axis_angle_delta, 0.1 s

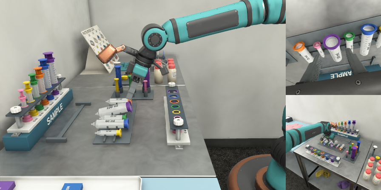R 710 -199 104, 38 -16 -91, 38 93 0, 54. Camera 941 641 430, -29 -88 -36, -94 33 -4

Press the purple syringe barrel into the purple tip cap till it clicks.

position: 0.1 0.0 -1.0; rotation: 0.16 -0.15 -0.98 0.1
